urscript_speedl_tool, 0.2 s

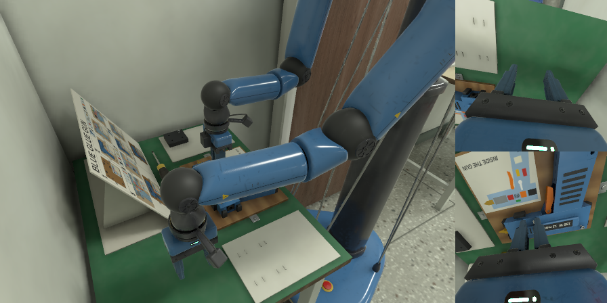R -34 569 664, 0 100 0, 43 0 -90, 16. L -76 570 335, 0 100 0, -88 0 -47, 56. Base. Camera 1432, -1 62 78, 100 1 0

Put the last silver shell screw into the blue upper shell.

speedl(in_tool([-0.028, -0.203, -0.042, 0.04, 0.01, 1.09]), a=5) # right
rq_move(204) # right
speedl(in_tool([0.000, 0.000, 0.000, 0.00, 0.00, 0.00]), a=5) # left
rq_move(103) # left
set_base([0.000, 0.000, 0.00])
